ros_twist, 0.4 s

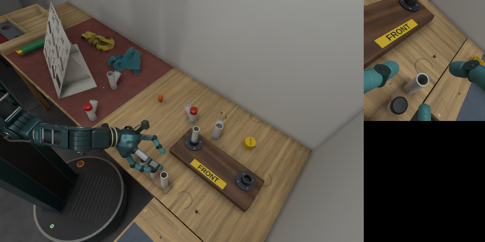R 514 -17 170, 78 -18 -60, -23 -97 -1, 72, tips 0 -45 153, 38 22 152, -38 22 152. Base. Camera 606 -308 832, -4 58 -81, 99 14 6

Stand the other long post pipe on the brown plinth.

twist: {linear: {x: 0.017, y: -0.062, z: -0.029}, angular: {x: -0.01, y: -0.04, z: -0.13}}
gripper: {position: 0.072}
thumb: {thumb_x: 0.000, thumb_y: 0.000, thumb_z: 0.000}
index: {index_x: 0.000, index_y: 0.000, index_z: 0.000}
middle: {middle_x: 0.000, middle_y: 0.000, middle_z: 0.000}
cmd_vel: {linear: {x: 0.000, y: 0.000}, angular: {z: 0.000}}
